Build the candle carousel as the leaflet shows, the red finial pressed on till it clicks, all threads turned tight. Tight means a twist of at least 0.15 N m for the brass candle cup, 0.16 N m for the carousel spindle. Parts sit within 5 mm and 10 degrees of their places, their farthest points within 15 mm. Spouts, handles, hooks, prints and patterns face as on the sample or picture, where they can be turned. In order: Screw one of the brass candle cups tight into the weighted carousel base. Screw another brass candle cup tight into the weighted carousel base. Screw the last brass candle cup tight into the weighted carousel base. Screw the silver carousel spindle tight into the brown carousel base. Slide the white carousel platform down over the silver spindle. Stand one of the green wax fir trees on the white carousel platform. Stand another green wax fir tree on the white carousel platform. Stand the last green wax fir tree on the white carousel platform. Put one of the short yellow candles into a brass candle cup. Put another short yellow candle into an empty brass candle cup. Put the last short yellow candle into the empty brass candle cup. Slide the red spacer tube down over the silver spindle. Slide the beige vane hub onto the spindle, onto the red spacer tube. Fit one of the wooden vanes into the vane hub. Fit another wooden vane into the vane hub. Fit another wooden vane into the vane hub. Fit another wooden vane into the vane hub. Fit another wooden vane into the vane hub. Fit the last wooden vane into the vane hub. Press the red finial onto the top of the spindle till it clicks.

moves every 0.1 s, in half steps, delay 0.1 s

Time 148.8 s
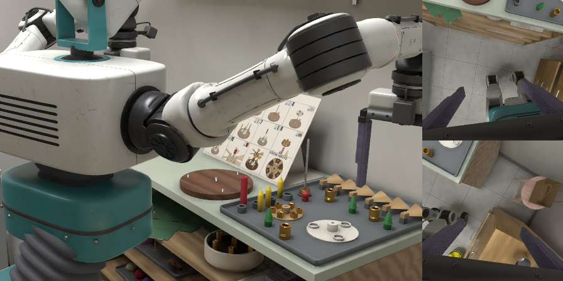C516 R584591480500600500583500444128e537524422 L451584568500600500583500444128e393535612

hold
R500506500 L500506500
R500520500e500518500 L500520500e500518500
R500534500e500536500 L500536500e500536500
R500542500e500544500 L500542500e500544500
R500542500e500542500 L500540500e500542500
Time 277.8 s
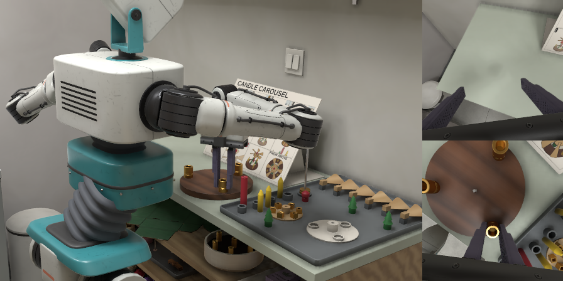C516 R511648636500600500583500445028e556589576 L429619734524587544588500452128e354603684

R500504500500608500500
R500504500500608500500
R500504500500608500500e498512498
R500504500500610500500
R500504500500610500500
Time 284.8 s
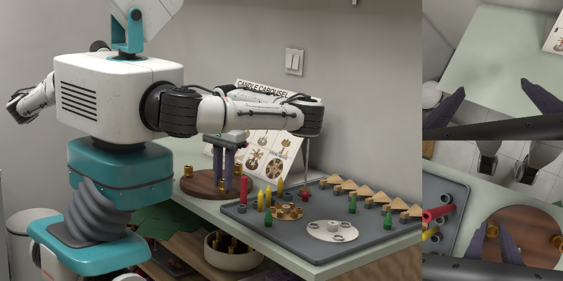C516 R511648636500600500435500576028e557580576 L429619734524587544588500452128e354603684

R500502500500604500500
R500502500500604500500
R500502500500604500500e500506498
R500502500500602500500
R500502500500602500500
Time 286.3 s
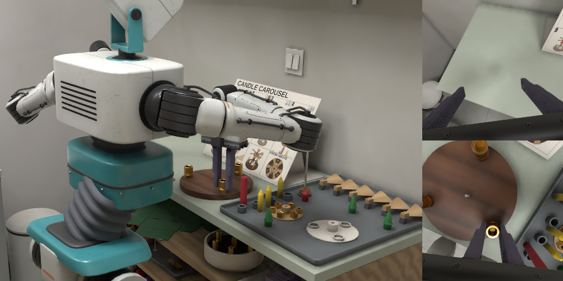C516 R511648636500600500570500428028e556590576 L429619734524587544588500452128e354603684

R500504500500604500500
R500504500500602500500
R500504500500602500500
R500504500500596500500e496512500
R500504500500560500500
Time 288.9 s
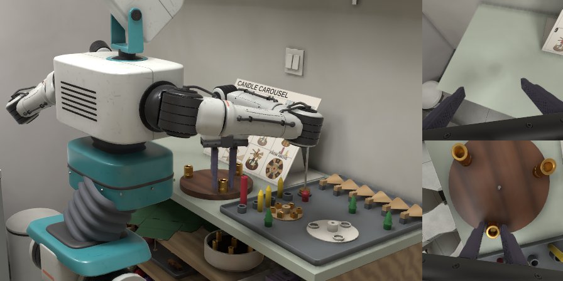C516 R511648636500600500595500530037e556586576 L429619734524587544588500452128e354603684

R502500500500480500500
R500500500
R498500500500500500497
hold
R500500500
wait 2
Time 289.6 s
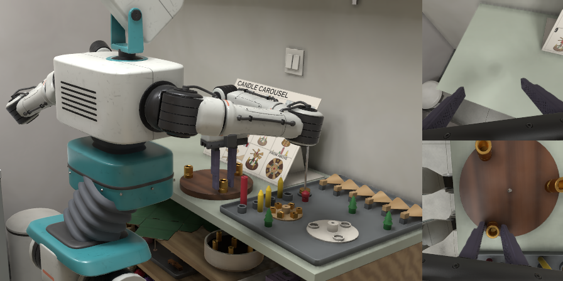C516 R511648636500600500589500546034e557586576 L429619734524587544588500452128e354603684

R500500500500500500497
hold
R500500500500500500497
hold
R500500500500500500497
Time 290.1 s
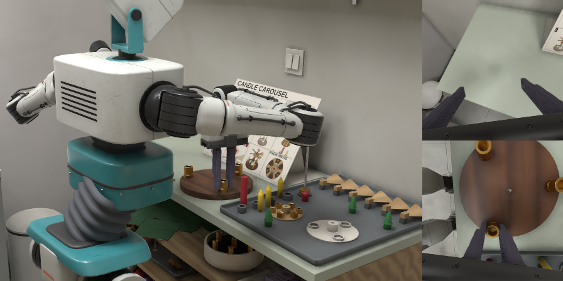C516 R511648636500600500589500546028e557586576 L429619734524587544588500452128e354603684

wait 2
R500500500500508500500
R500502500500544500500e500500500
R500502500500582500500
R500502500500600500500
R500502500500604500500
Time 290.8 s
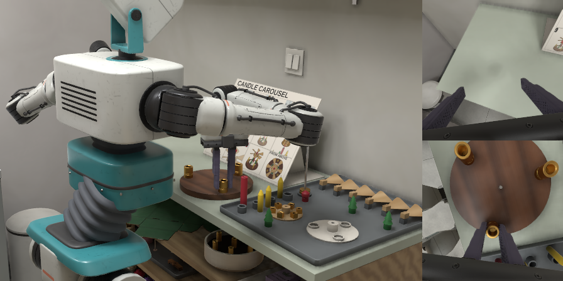C516 R511648636500600500599500515028e557586576 L429619734524587544588500452128e354603684

R500502500498604500500e498510500
R500502500498604500500
R500502500500604500500
R500502500502604500500
R500502500500604500500
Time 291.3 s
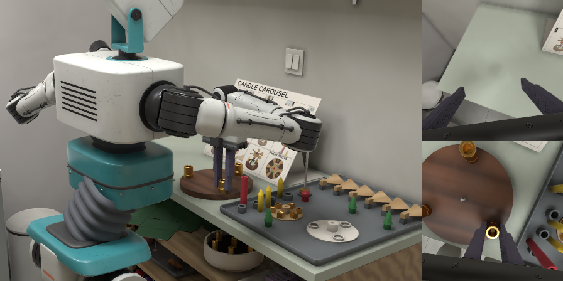C516 R511649636500600500560500420028e555591575 L429619734524587544588500452128e354603684

R500502500500604500500e496510502
R498502500500604500500
R498500500500596500500
R502500502500560500500
hold
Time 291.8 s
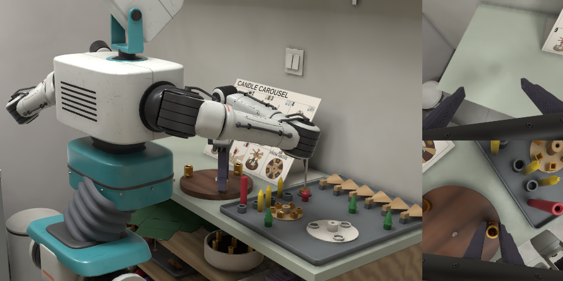C516 R511649636500600500478500403028e555594576 L429619734524587544588500452128e354603684

hold
hold
R500500502500502500509
hold
hold
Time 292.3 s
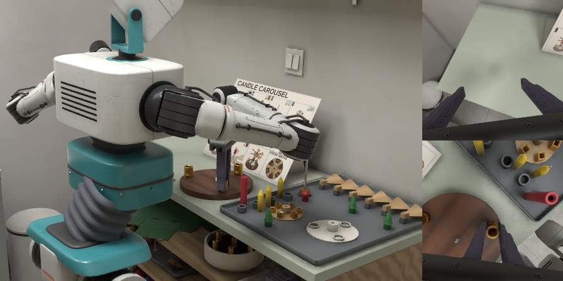C516 R511649636500600499468499405029e554594576 L429619734524587544588500452128e354603684

R500500500
R500500498500476500500
R500500498500436500500
R500500500500410500500
R500498500500402500500e506480500
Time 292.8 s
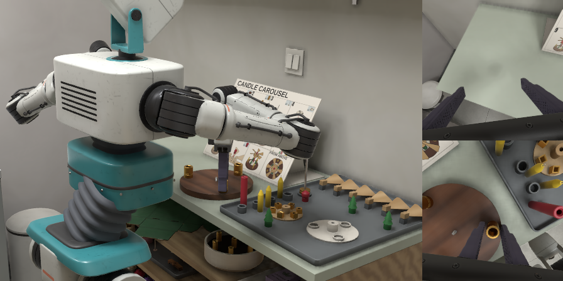C516 R511649636500600500509500400037e555593576 L429619734524587544588500452128e354603684

R500498500500402500500
R500498500500402500500
R500500500500402500500
R500498500500402500500
R500498500500424500500
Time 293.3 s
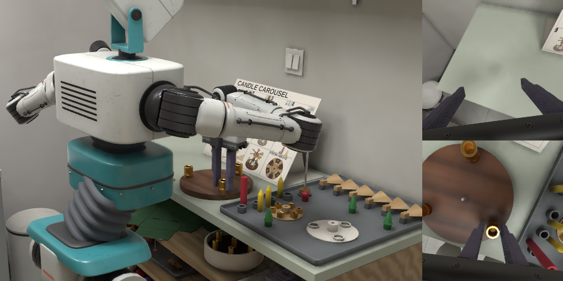C516 R511648636500600500586500449037e556589576 L429619734524587544588500452128e354603684

R500500500500464500500
hold
hold
R500500500500500500497
hold
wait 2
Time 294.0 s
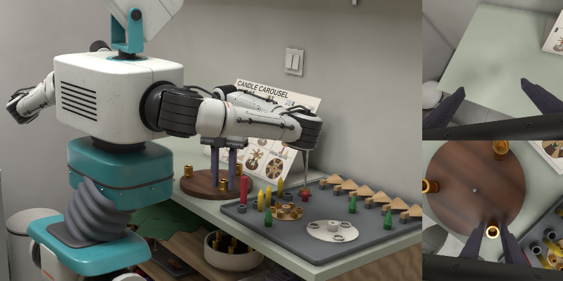C516 R511648636500600500593500463034e556588576 L429619734524587544588500452128e354603684

R500500500500500500497
hold
R500500500500500500497
hold
R500500500500500500497
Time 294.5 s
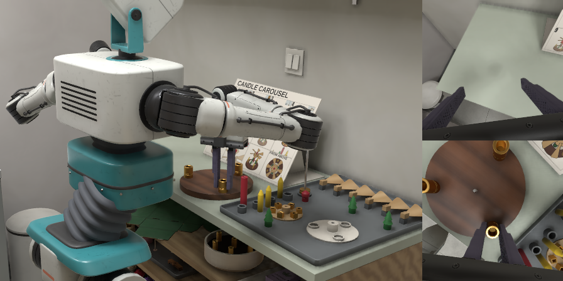C516 R511648636500600500593500463028e556588576 L429619734524587544588500452128e354603684

hold
R500500500500524500500e502498498
R500502500500564500500
R500502500500590500500
R500502500500598500500
R500502500500600500500e498508500
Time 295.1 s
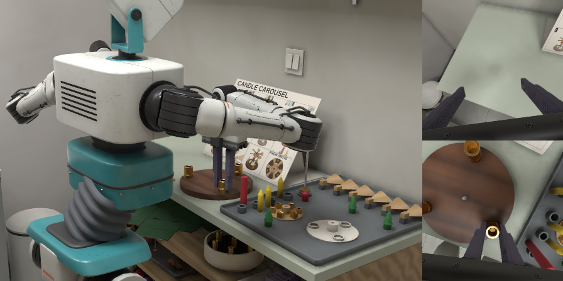C516 R511648636500600500571500429028e556589576 L429619734524587544588500452128e354603684

R498502500500600500500
R498502500500600500500
R500502502502600500500
R502502502500578500500
R500502502500538500500
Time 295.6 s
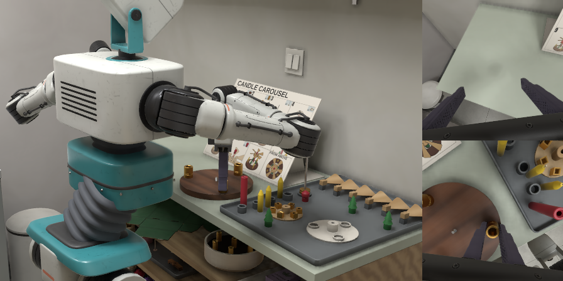C516 R511649635500600500484500401028e555593575 L429619734524587544588500452128e354603684

hold
hold
R500502502502500500509
hold
hold
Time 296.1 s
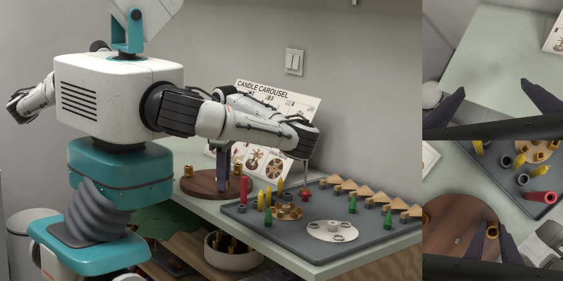C516 R511649635500600500467500406028e554594576 L429619734524587544588500452128e354603684

hold
R500502500500498500500
hold
R500498500500494500500
R500498500500462500500
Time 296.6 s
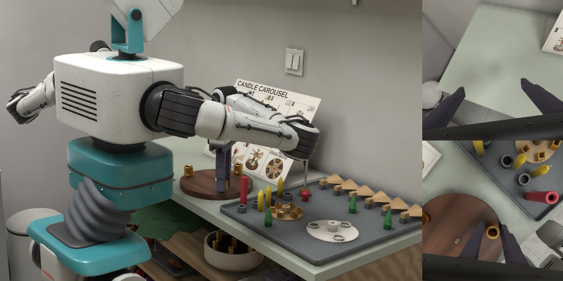C516 R511649636500600500468500405037e554594576 L429619734524587544588500452128e354603684

R500498500500426500500
R500500500500412500500
R500500500500410500500e506482500
R500498500500410500500
R500498500500410500500
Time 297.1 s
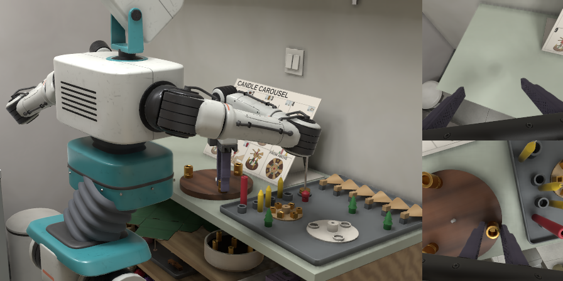C516 R511649636500600500539500408037e556590576 L429619734524587544588500452128e354604684

R500498500500410500500
R500500500500416500500
R500500500498448500500
R500500500498482500500
hold
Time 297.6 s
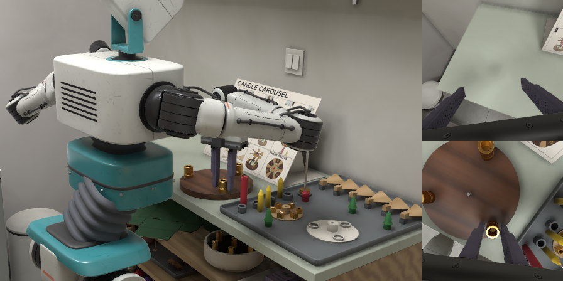C516 R511648636500600500587500450037e556588576 L429619734524587544588500452128e354603684

R500500500500500500497
hold
hold
hold
R500500500500502500497
hold
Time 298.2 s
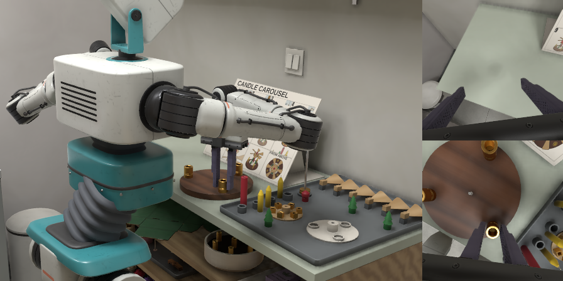C516 R511648636500600500588500452034e556588576 L429619734524587544588500452128e354603684

R500500500500500500497
hold
R500500500500500500497
hold
R500500500500506500500
R500500500500538500500
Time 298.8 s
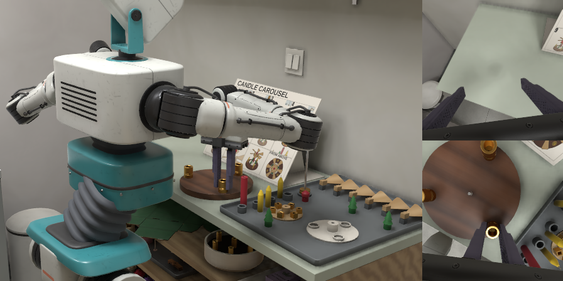C516 R511648636500600500587500451028e556588576 L429619734524587544588500452128e354604684

R500502500500572500500e500504498
R500502500500588500500
R500502500500590500500
R498502500500590500500
R500502502500590500500
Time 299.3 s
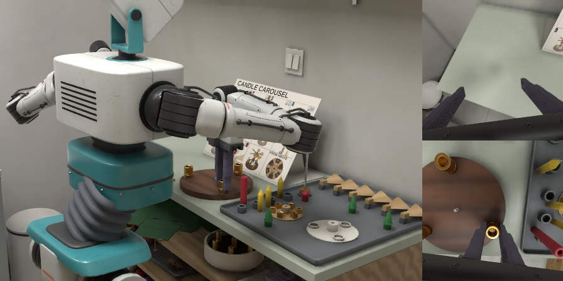C516 R511649636500600500542500409028e556590576 L429619734524587544588500452128e354603684

R500502502502590500500
R498502500502584500500
R498502502500552500500e498504502
R500502502500520500500
hold
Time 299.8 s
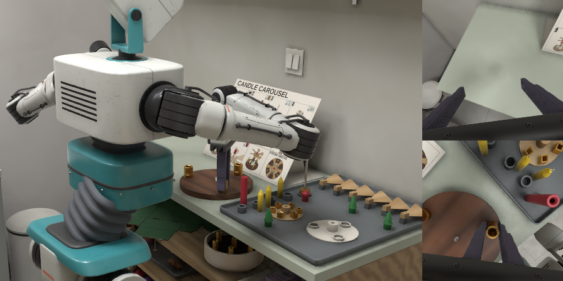C516 R511649635500600500470500405028e555593576 L429619734524587544588500452128e354604684

hold
R500504502500522500490
R500506502500542500490
R500506502500532500490
hold
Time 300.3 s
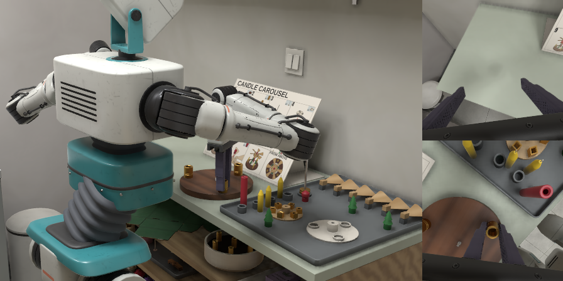C516 R511649635500600500452500412028e554595576 L428619734524587544588500452128e354603684

hold
hold
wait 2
R500504502500502502510
hold
hold
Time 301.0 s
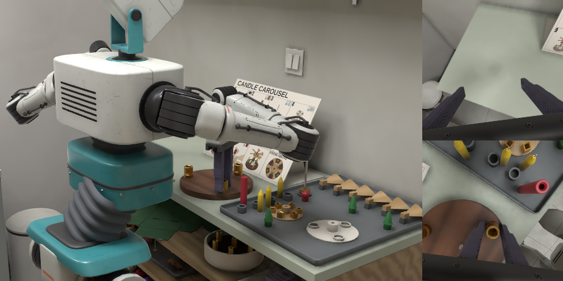C516 R511650636500600500450500413038e554595576 L429619734524587544588500452128e354604684

hold
R500492500
R500480500
R500464500
R502450500e508454508
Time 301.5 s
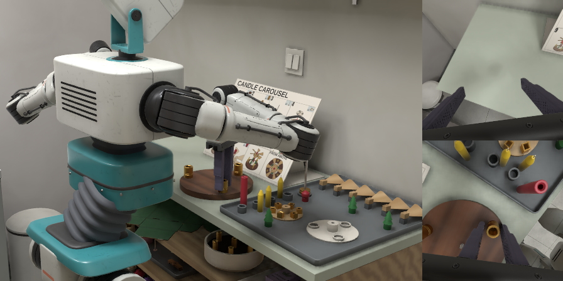C516 R511647636499600500450499413038e554593576 L429619734524587544588500452128e354604684

R510436499500490500500e518420501
R524422501500476500500e518410495
R546422503500456500500e515412485
R569436508500434500500e515436475
R583450507500420500482e510464471
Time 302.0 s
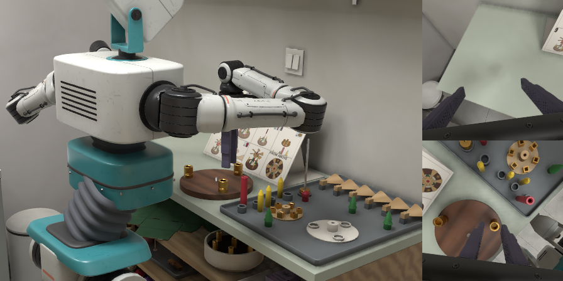C516 R517629636500600500467500406038e558575575 L429619734524587544588500452128e354604684

R589456507500416500500e508470473
R589458507500414500500e506460474
R589456509500414500500
R587458509500414498500e500472492
R587458509500412498500e498464492
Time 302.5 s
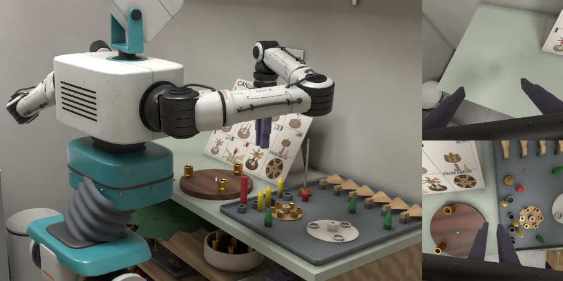C516 R541616638499600500544500410020e560565567 L428619734524587544588500452128e354603684

R589458507500414498500e496468498
R589456507500414498500e494480504
R581470507500418498500e493484514
R571490508500428498500
R552510505500448498500
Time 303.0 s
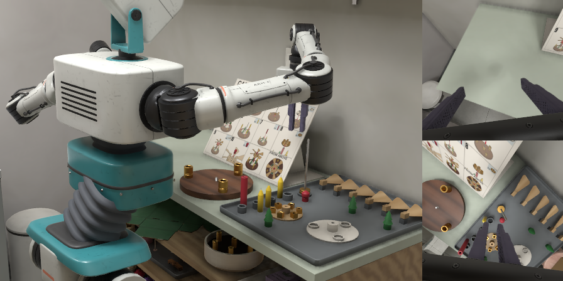C516 R565605640499600500595501470020e559558568 L429619734524587544588500452128e354604684

R524526503502476498500
R506526502502494498500
R500514500
R498504500
hold
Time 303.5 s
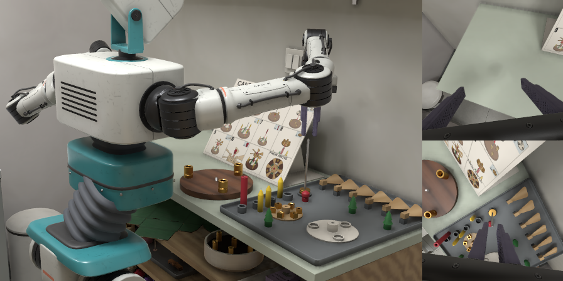C516 R572609641500600500600500493020e559560569 L429619734524587544588500452128e354604684

hold
R500514502
R500530502
R500554500
R500572500
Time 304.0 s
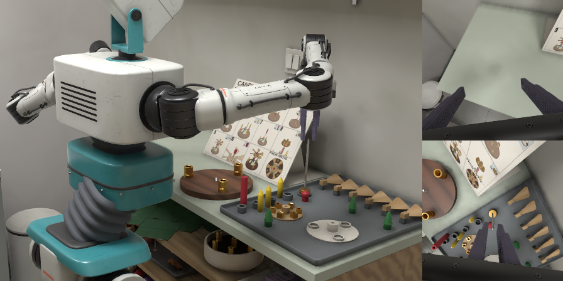C516 R572614641500600500600500493020e560562569 L429619734524587544588500452128e354604684

R500582500
R500582500e504532496
R500576500
R500564500
R500546498
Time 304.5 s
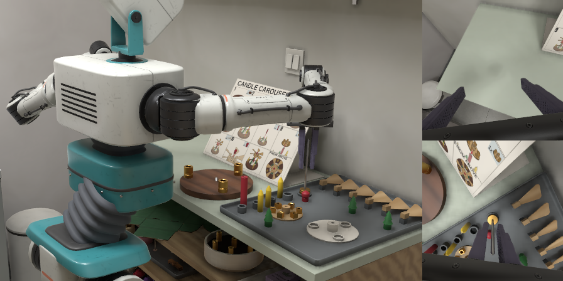C516 R572637641500600500600500493020e561573567 L429619734524587544588500452128e354604685

R500530498
R500514500
R500504500
hold
R500498500500500500480
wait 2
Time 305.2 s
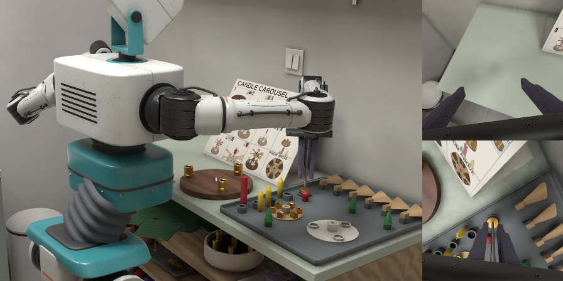C516 R572641641500600500600500493020e561575566 L429619734524587544588500452128e354604685

hold
hold
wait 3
R500486500
R500470500
R498454502500498500500
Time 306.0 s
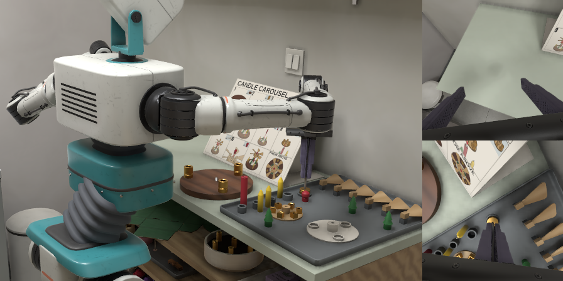C516 R572640641500600500600500493005e561575566 L429619734524587544588500452128e354604685

R494442502500490500500
R478436505498468500500
R463442510498444500500
R451466513500428500500
R447488515500420500500e495490512
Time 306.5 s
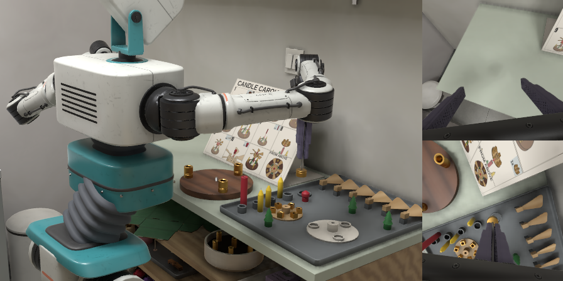C516 R567625642500600500599500517005e560568568 L429619734524587544588500452128e354604685

R445500513500418500500e495492516
R445500515500418502500
R445500515500418502500
R445502513500420502500
R445502513500418500500
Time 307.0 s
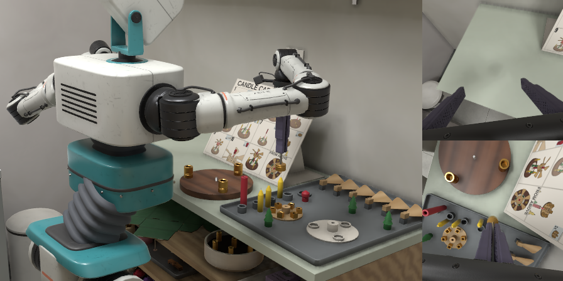C516 R550624647500600500551500586005e559568574 L429619734524587544588500452128e354604685

R445500513500418500500e491496521
R445500515500418500500
R445500515500418500500
R445500515500418502500
R445500515500418502500
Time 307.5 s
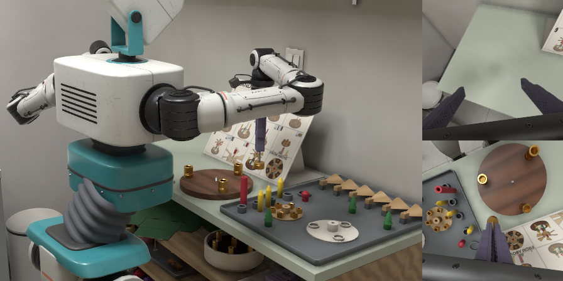C516 R535624651500600500474500597005e555568581 L429619734524587544588500452128e354604685

R445500513500418500500e486498527
R445500513502418500500e484494529
R445500515502418502500e482498531
R447500515500418502500e482502529
R445500513500418500500e478502533
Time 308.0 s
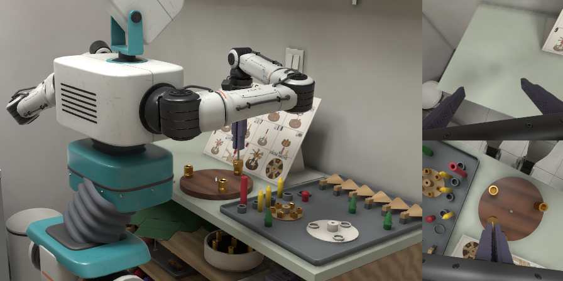C516 R519624655500600500413500549005e551568589 L429619734524587544588500452128e354604684

R445502513500420500500e478502531
R453518513500430500500e481508525
R463534510500444502500
R478538505500468502500
R494532502500490500500
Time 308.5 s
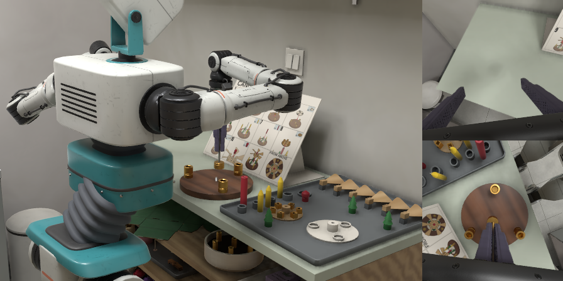C516 R507629658500600500401499487005e546571595 L429619734524587544588500452128e354604685

R500518500
hold
hold
hold
R500506500500498500500
R500514498
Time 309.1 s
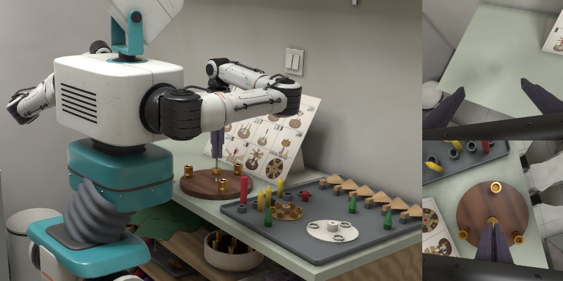C516 R506633658500600500401500485005e546573595 L429619734524587544588500452128e354604685

R500518498
R500514500
R502512500
R500510500
R500506500
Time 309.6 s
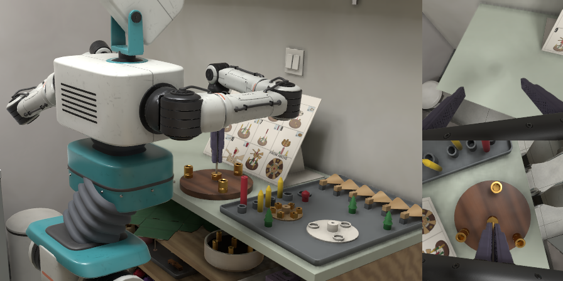C516 R507637658500600500401500484006e546575595 L429619734524587544588500452128e354604685

hold
hold
R500504500500544500500
R500504500500590500500
R500502500500604500500e500500500
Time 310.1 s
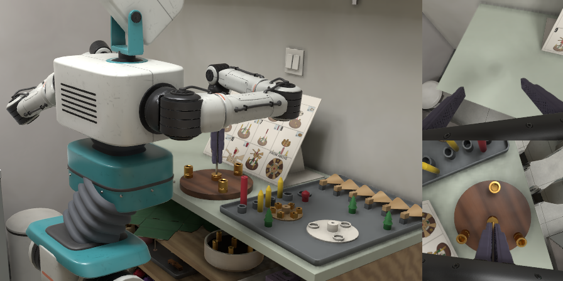C516 R507637658500600500400500507006e547575595 L429619734524587544588500452128e354604684

R500502500500604500500
R500502500500604502500
R500502500500604502500
R500502500500606500500e500502500
R500502500500606500500
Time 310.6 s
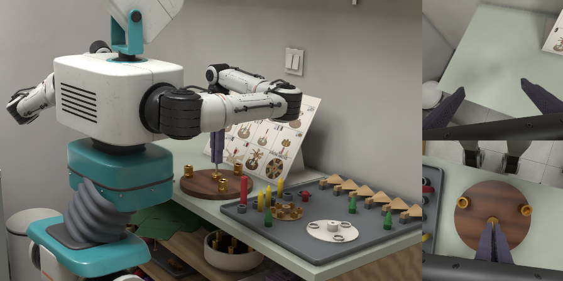C516 R507637658500600500443500582006e547576595 L428619734524587544588500452128e354604684

R500502500500604502500e502502498
R500502500500604502500
R500504500500604500500
R500504500500604500500e500502500
R500504500500604502500
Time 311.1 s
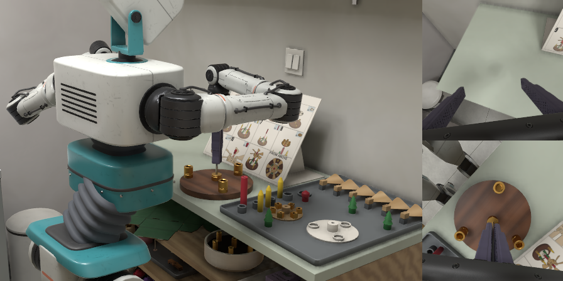C516 R507637658500600500539500592006e546576595 L429619734524587544588500452128e354604685

R500504500500604500500
R500504500500604500500
R500504500502604500500e502500498
R500504500500604500500
R500504500500604500500
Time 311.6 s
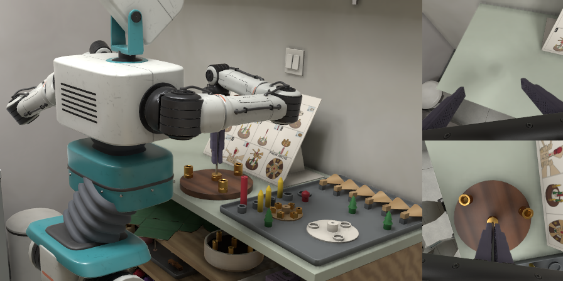C516 R507637658500600500600500507006e546577595 L429619734524587544588500452128e354604684

R500504500502602500500
R500504500500602500500
R500504500500604500500e500502500
R500504500500604500500
R500504500500604500500
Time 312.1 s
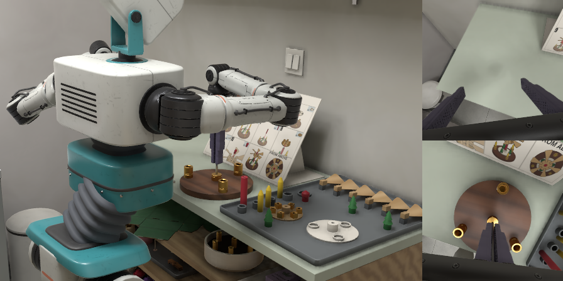C516 R507637658500600500561500420006e546578595 L429619734524587544588500452128e354604685

R500504500500604500500
R500504500500604500500e498504502
R500504500500604500500
R500504500500604500500
R500504500500596500500
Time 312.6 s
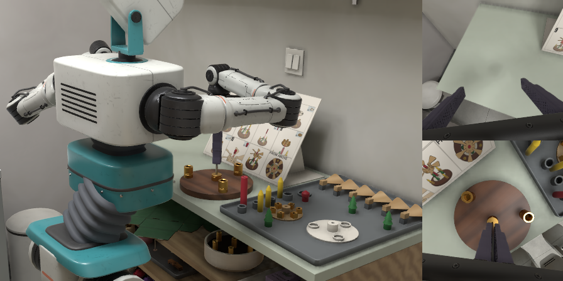C516 R507637658500600500466500406006e546580595 L428619734524586544588500452128e354604685

R500504500500560500500
hold
hold
R500504500500500500500
hold
R500504500500500500510
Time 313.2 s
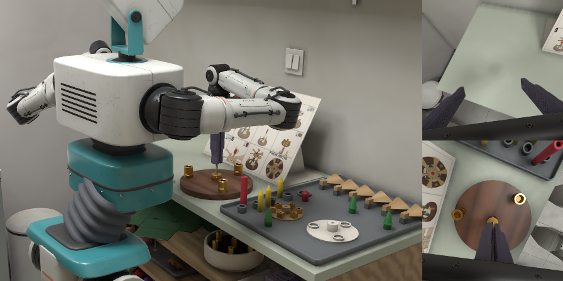C516 R507637658500600500434500425006e546581595 L428619734524587544588500452128e354604684

hold
hold
hold
R500500500500490500500
R500498500500452500500e500488502
R500498500500412500500
